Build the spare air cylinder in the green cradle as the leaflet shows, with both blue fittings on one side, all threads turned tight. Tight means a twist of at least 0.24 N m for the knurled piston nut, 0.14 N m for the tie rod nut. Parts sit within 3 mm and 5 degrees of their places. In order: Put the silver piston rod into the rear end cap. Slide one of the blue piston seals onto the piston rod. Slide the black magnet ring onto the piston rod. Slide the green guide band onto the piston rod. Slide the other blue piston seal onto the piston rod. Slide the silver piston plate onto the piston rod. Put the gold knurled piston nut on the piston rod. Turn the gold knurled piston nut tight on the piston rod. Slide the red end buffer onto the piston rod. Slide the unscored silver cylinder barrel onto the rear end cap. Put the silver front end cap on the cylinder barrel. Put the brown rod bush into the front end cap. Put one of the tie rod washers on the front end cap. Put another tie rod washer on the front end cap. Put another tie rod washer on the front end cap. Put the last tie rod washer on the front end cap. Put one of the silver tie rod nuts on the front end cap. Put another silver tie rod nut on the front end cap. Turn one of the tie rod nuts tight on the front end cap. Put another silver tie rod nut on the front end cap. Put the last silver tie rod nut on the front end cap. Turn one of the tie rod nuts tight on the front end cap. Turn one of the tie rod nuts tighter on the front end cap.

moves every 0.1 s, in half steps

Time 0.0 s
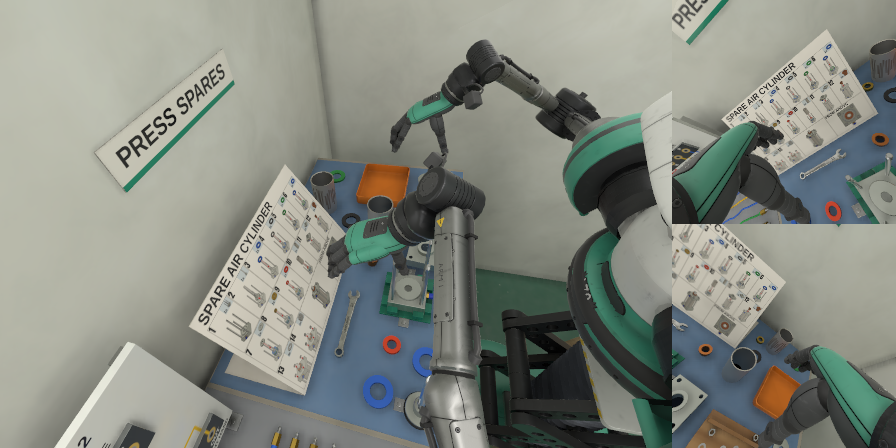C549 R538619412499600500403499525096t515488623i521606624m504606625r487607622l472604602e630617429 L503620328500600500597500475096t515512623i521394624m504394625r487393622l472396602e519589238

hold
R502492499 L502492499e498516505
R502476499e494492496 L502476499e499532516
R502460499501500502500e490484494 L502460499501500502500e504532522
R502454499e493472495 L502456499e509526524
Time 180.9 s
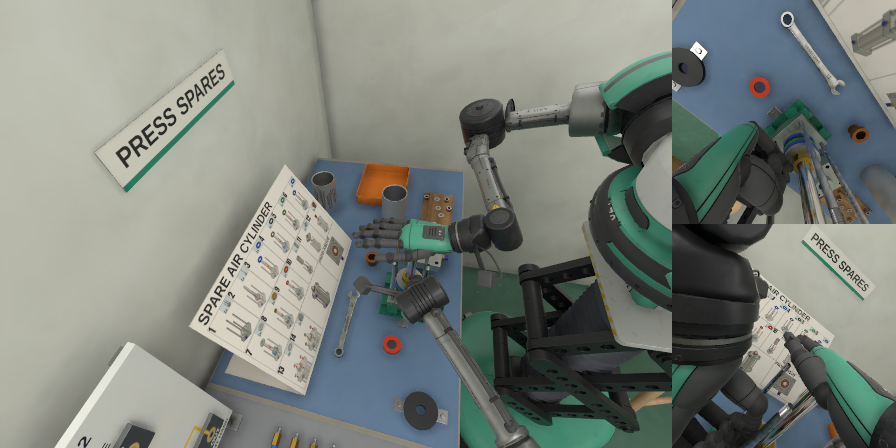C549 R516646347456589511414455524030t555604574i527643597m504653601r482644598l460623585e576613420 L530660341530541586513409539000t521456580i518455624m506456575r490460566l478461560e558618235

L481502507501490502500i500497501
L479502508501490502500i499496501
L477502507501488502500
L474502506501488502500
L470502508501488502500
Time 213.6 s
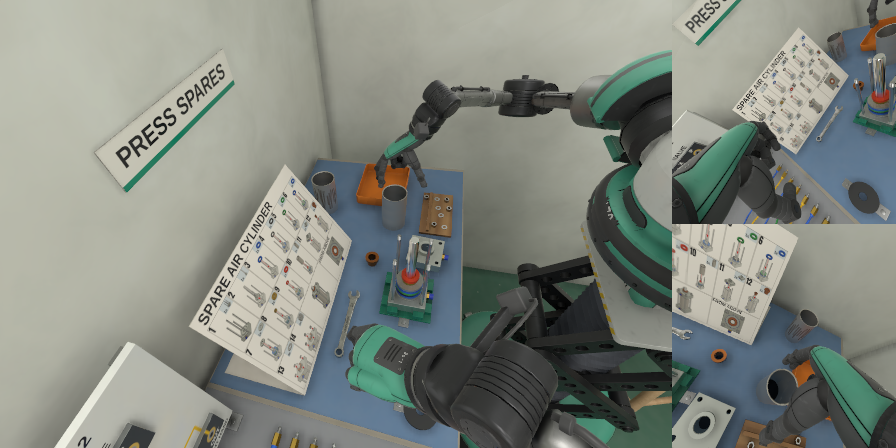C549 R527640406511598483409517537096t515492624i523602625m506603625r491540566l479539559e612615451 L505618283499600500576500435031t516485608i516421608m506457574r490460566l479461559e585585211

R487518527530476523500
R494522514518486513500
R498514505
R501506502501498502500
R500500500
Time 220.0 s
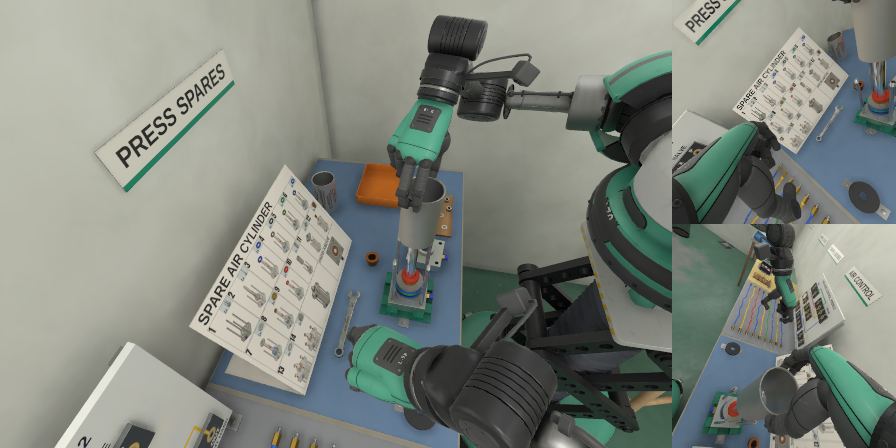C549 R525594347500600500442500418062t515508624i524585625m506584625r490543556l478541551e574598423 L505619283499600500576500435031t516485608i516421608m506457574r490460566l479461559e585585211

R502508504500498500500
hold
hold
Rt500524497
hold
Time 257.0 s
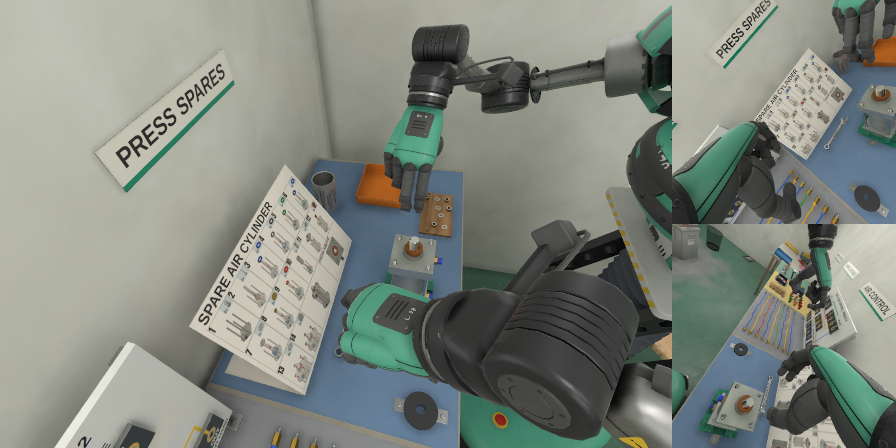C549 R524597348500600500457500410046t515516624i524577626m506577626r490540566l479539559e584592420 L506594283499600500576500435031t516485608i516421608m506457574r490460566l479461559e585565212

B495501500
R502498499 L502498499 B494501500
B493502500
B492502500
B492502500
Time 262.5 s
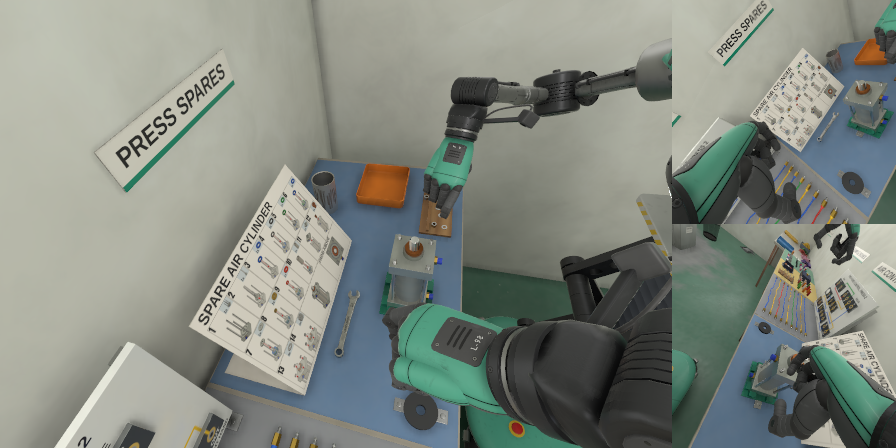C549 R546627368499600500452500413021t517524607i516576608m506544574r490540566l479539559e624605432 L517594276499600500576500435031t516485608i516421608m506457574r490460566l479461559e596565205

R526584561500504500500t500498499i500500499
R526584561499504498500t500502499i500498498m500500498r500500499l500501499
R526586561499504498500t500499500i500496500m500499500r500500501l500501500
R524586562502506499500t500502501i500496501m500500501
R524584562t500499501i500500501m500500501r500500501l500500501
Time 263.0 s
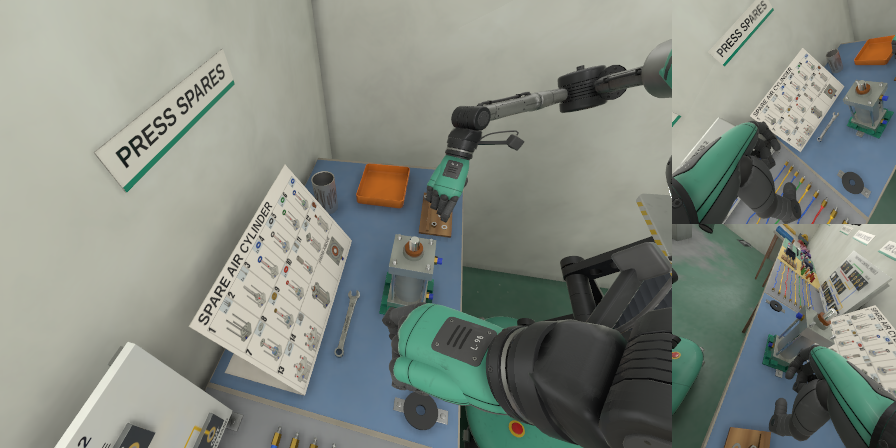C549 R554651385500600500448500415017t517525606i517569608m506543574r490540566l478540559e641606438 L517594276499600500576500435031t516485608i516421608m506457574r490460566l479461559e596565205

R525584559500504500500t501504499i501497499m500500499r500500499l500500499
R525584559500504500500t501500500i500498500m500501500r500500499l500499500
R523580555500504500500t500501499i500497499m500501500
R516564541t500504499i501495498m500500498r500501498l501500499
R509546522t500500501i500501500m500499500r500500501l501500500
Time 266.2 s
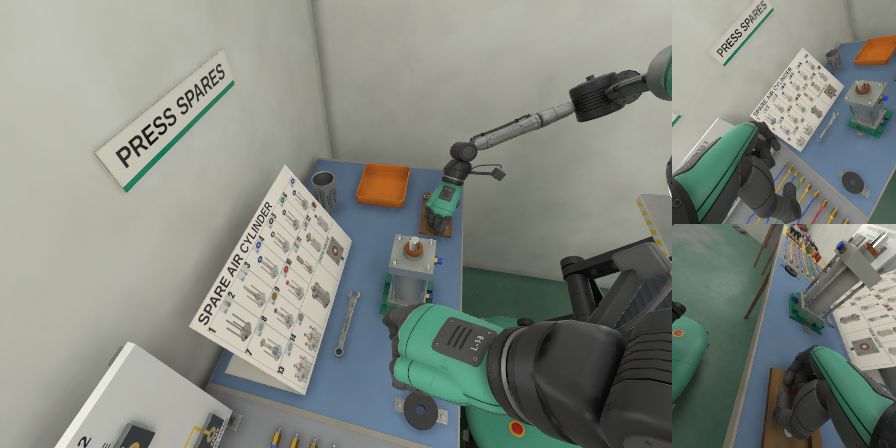C549 R559683401499600500444500417004t517533606i518559607m506544574r490540566l479539560e649611435 L517594276499600500576500435031t516485608i516421608m506457574r490460566l479461559e596565205

Rt500503500i500496501
Rt500500499i500499500
Rt501502498i501497498m500500497r500500498l500500498
Rt501503498r500500497
Rt500504499i500496499m500500497r500500497l501500497
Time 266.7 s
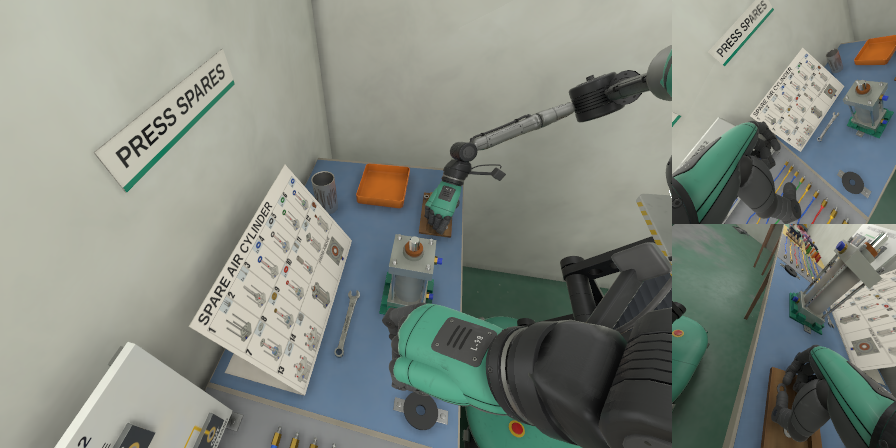C549 R559683401499600500444500417003t518533606i519559607m506544572r490540564l479539558e649611435 L517594276499600500576500435031t516485608i516421608m506457574r490460566l479461559e596565205

Rm500500497r500500497
R503496501m500500497r500500497l501501497
R503486501t500504498m500500497r500500497
R500472500t500505498i501496498m500500497r500500497l500500498
R497462499t500504498i501497498m500500497r500501498l500501498
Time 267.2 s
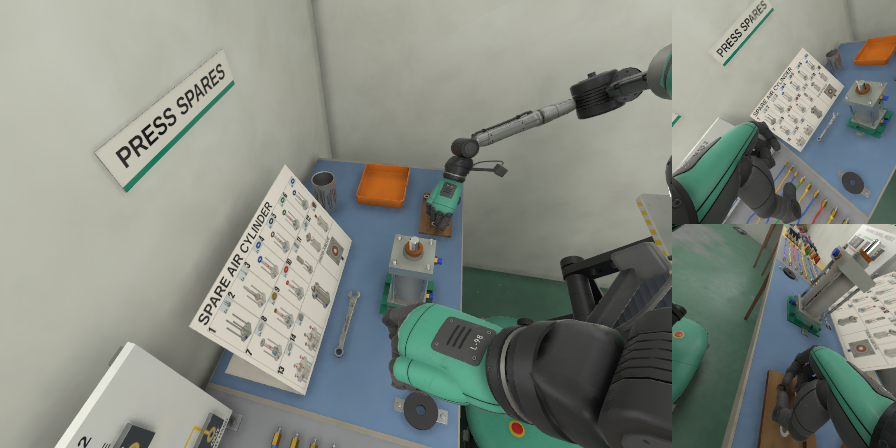C549 R559679401499600500444500417003t518533607i518558608m506544567r490540560l479540554e650610437 L517594277499600500576500435031t516485608i516421608m506457574r490460566l479461559e596565205

R488448490t500503499m500500499l500501499e491482513
R471432474r499501500l500501500
R456422462m500500501r499501501l500500501
R450418453i500497499m500500501
R449416452
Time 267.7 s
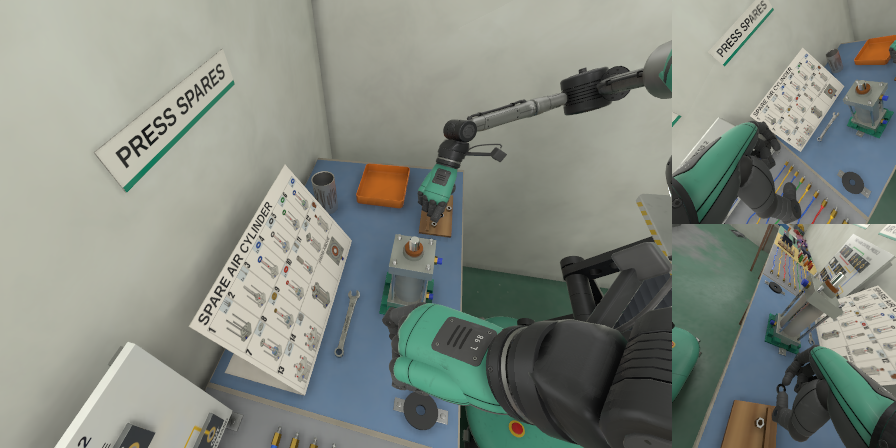C549 R551662394499600500444500417003t517533607i519558608m506544567r490541560l478541554e642608437 L517594276499600500576500435031t516485608i516421608m506457574r490460566l479461559e595565205

R449416452
R447416453500498500500
R446418451500496500500
R445426445500492500500
R444436436500484500500
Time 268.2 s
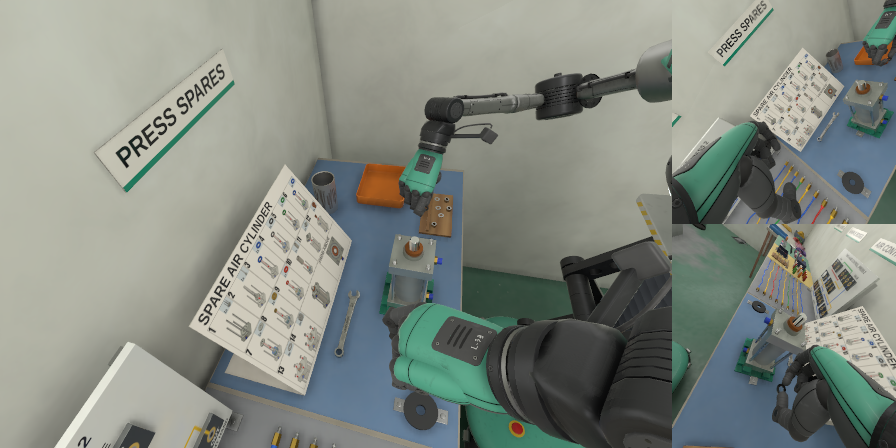C549 R534638378500600500449500414003t517533607i518558608m506544567r490542560l478541554e623607431 L517594277499600500576500435031t516485608i516421608m506457574r490460566l479461559e595565205

R439448428500474500500
R437460419498466501500
R441470413498460501500
R449478407500458500500i501497498
R457486405501460502500t501504498i501496498
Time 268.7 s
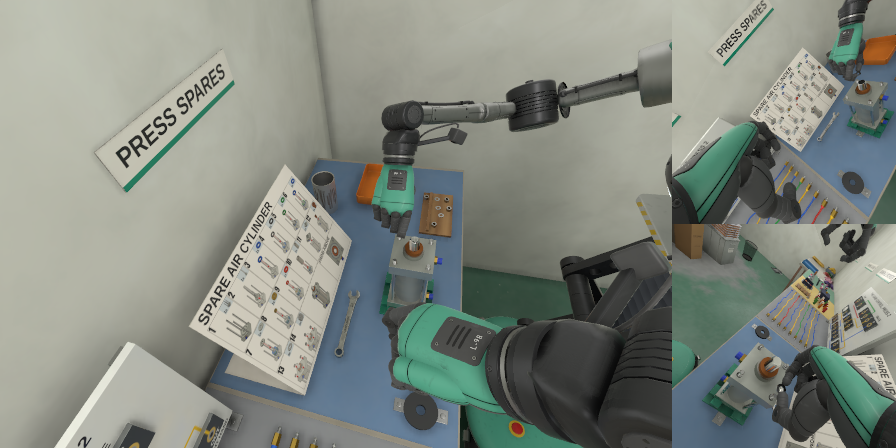C549 R519629355501600500481501402003t517533607i519558608m506544567r490542560l478541554e598599411 L516594277499600500576500435031t516485608i516421608m506457574r490460566l479461559e595566205

R468494404499462503500m500500499r500500499
R479506426498470501500t500505498l500500499
R489520461500484500500m500501498r500501498
R496522488l500500499
R500512500
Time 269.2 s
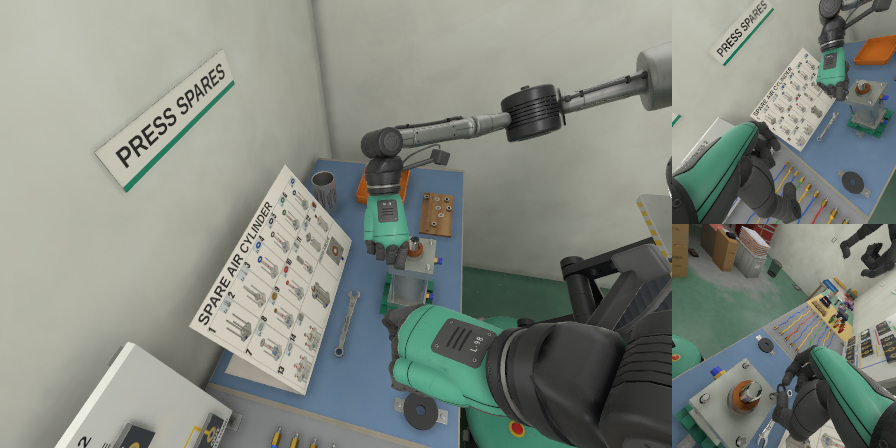C549 R514632341500600501499501400003t517533607i519558608m506545565r490542558l478541553e588593395 L516594276499600500576500435031t516485608i516421608m506457574r490460566l479461559e595566205

Rt500503498
R501500502i500497498m500500501r500500501
Rm500499502r500499501l501500501
Rt501503499r500499502
Rl501500501
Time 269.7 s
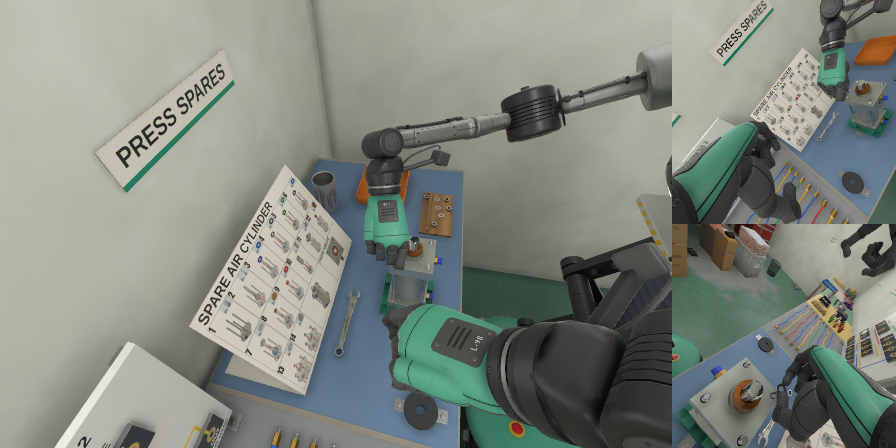C549 R514632342500600501499501400003t517533607i518558608m506544567r490541560l479541554e588594395 L517594276499600500576500435031t516485608i516421608m506457574r490460566l479461559e595565205

R499506503
R500512504498500501500
R500514504
R497510504
R498506501
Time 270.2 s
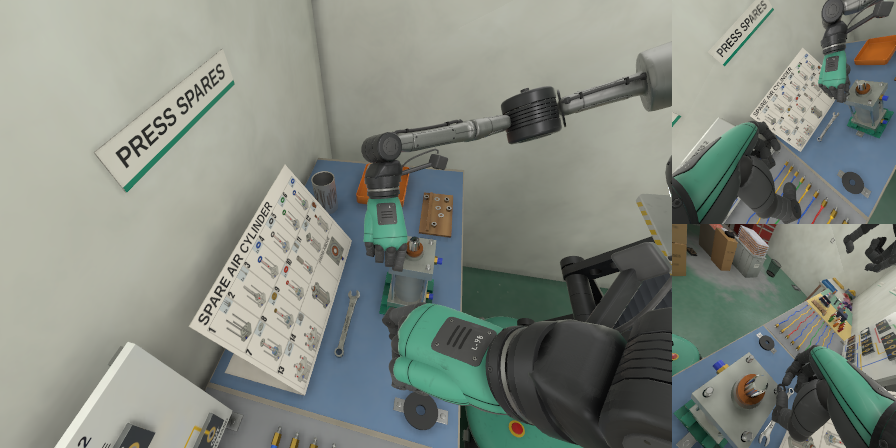C549 R514635343500600500499500400003t518533607i518558608m506544567r490541560l479541554e589595395 L517594276499600500576500435031t516485608i516421608m506457574r490460566l479461559e595565205

hold
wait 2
R500502500
R497506499
R496506497
R498504496
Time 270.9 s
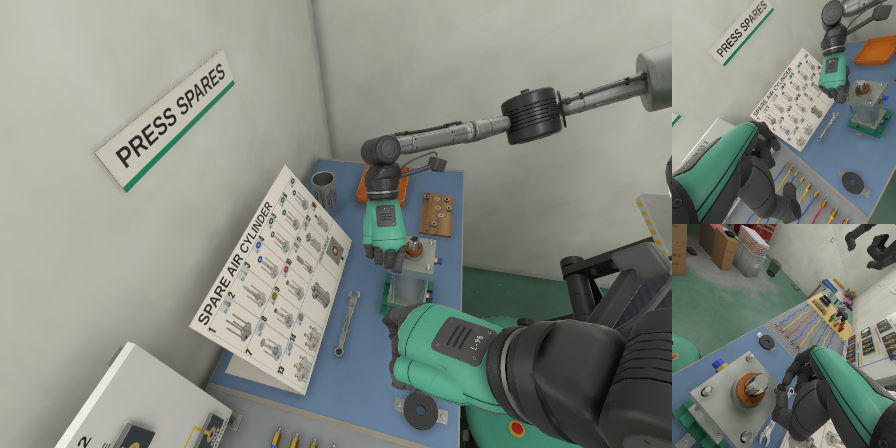C549 R514636342500600500499500400003t518533607i518558608m506544567r490541560l479541554e589595394 L517594276499600500576500435031t516485608i516421608m506457574r490460566l479461559e595565205

R499506498
R500506500
R500504500
hold
hold
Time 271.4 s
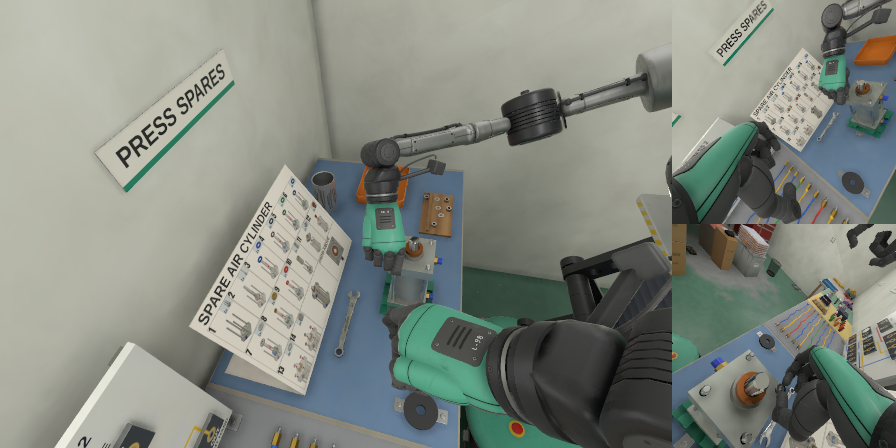C549 R513638342500600500499500400003t518533607i518558608m506544567r490541560l479541554e589595394 L517594276499600500576500435031t516485608i516421608m506457574r490460566l479461559e595565205

hold
R502504499
R502508499
R500510500
R500508500t500502499m500500501
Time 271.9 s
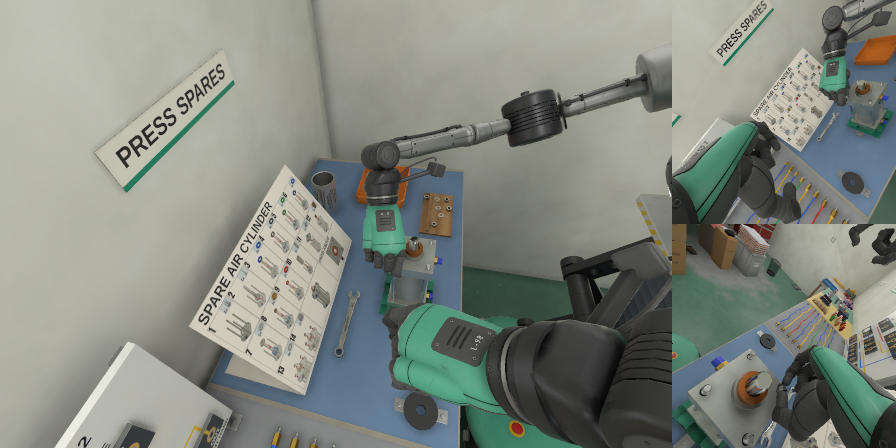C549 R513639342500600500499500400003t518533607i518558608m506544567r490541560l479541554e589595393 L517594276499600500576500435031t516485608i516421608m506457574r490460566l479461559e595565205

Rt500501500i500499500
R501504502t500499500i500501500m500500499
Rt500498500i500502500m500500499
Rt500497500i500503500
R500502500t500496501i499503500
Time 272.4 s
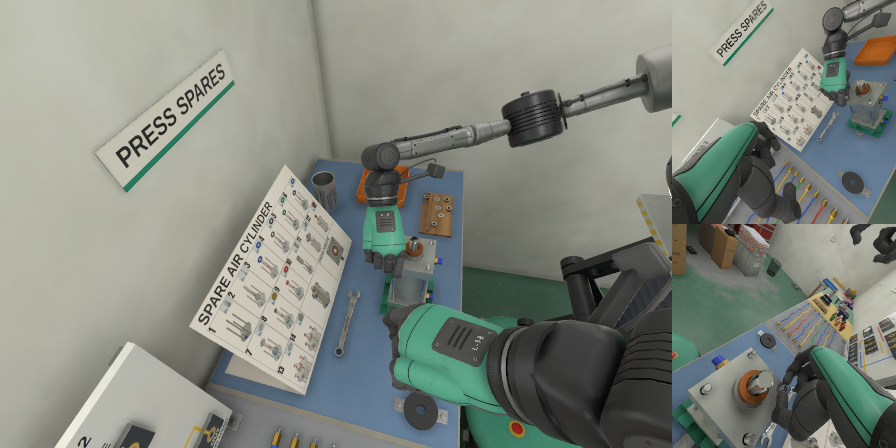C549 R513640342499600500499500400004t518532606i518559607m506543567r490541560l479541554e589596393 L517594276499600500576500435031t516485608i516421608m506457574r490460566l479461559e595565205

Rt500494502i499506501m500500502r500500501l500500501
Rt500495501i499507500m500500504r500499503
Rt500495501i500504500m500500505r500498503l500500502
Ri500501500m500500505r500499503
R501500502t499497501i500499500r500500502l500500502
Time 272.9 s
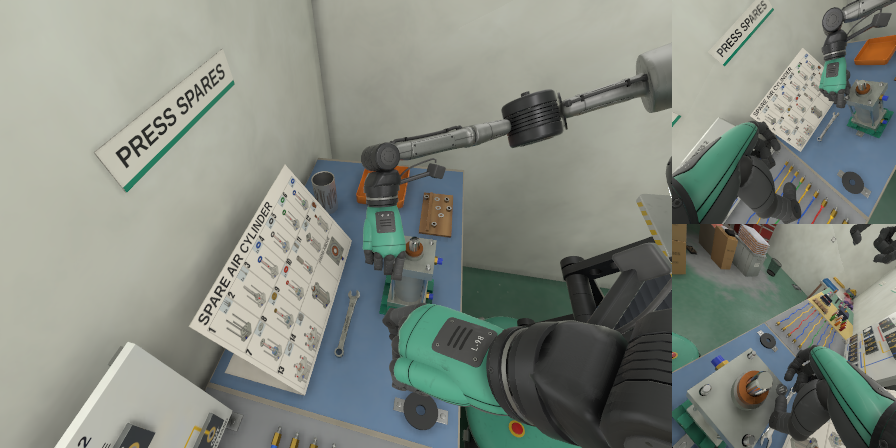C549 R513640342500600500499500400013t518527606i518566608m506543572r490540563l478540556e589595393 L517594276499600500576500435031t516485608i516421608m506457574r490460566l479461559e596565205

R501490502r500500502
R501478502m500500501r500500502l500500502
R500472500t500502500
R500474500t501503499
R500482500l500499501
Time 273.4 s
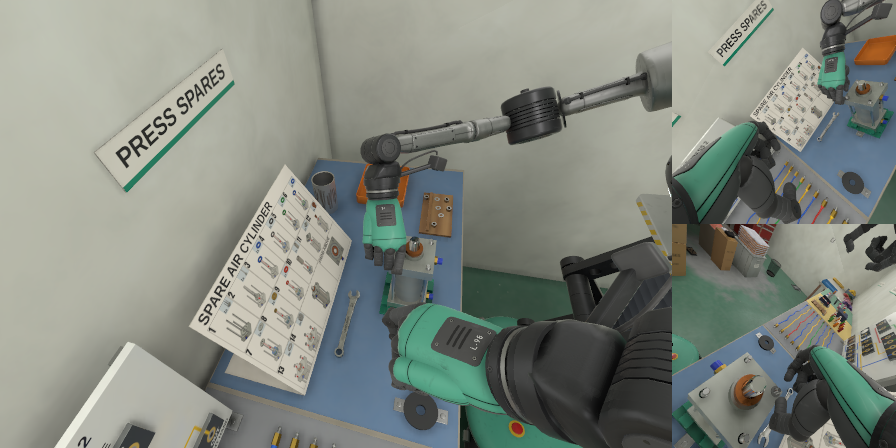C549 R514635342500600500499500400013t517527607i518565608m506543574r490540566l478540558e588594394 L517594276499600500576500435031t516485608i516421608m506457574r490460566l479461559e596565205

Rt500502500
hold
Rl501499501
R501498502t500498500i500502500
R504486513500502500500l501500500
R508476530500504500500
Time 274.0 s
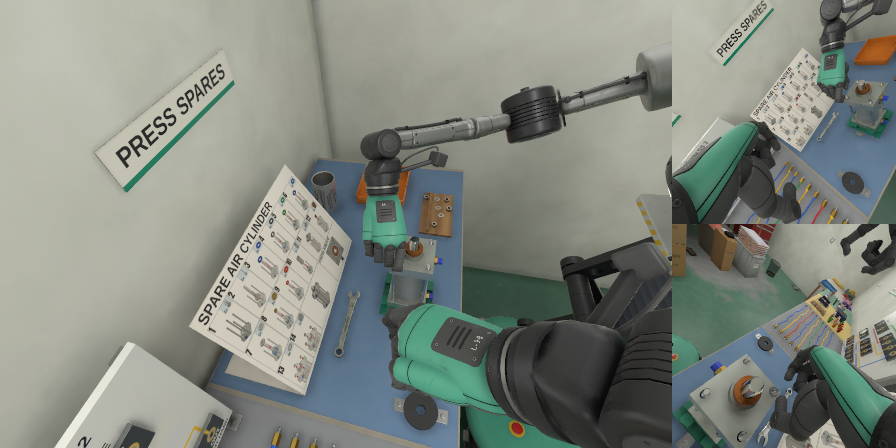C549 R514633343500600500498500400013t517527607i518567608m506543574r490540566l479539560e589594395 L516594276499600500576500435031t516485608i516421608m506457574r490460566l479461559e595565205

R516474559500508500500e519504555
R525476586500510500500e531510576
R536484598500510500500e543516581
R545490598499512498500
R548494597500512500500
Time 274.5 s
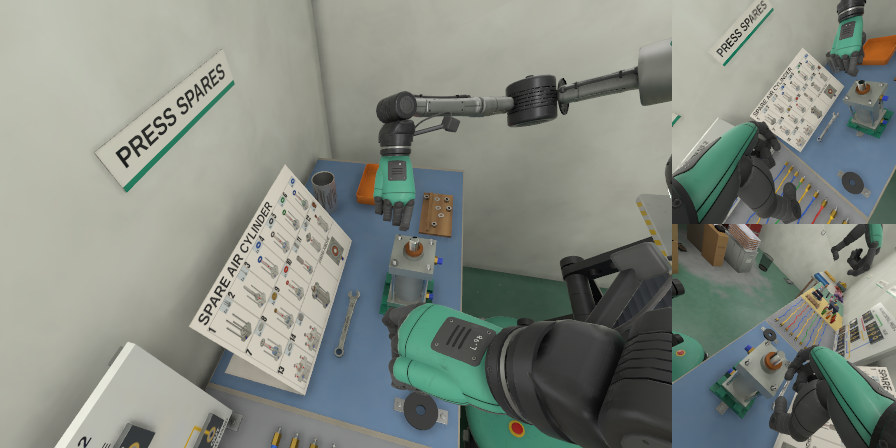C549 R522627365499600499489499401014t517527607i517567608m506543574r490540566l479539560e599598415 L516594277499600500576500435031t516485608i516421608m506457574r490460566l479461559e596566205

R553500592502512499500
R554512589501512497500
R553526588501512497500
R551544580499512498500
R546560571500512500500
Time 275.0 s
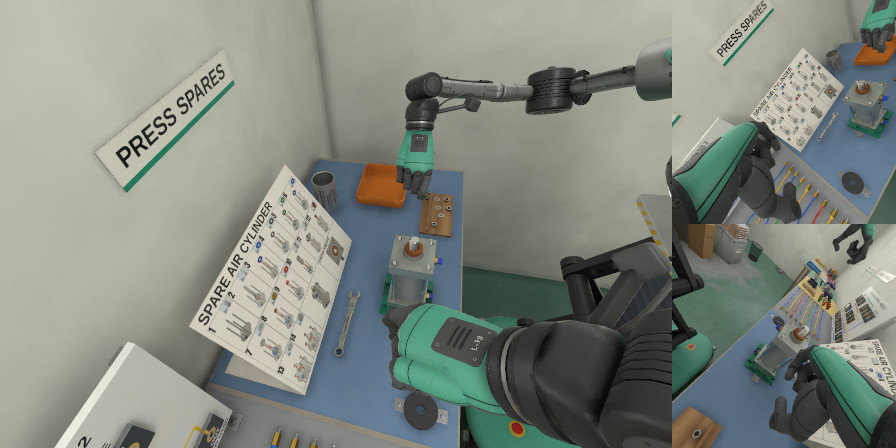C549 R536633389499600499478499403014t517527607i517567608m506543574r490540566l479539560e618602431 L517594276499600500576500435031t516485608i516421608m506457574r490460566l479461559e596566205

R545572563502512499500
R543576559501512497500
R542578557499512498500
R542578557500512500500e559502520
R542578557500512500500e555498517
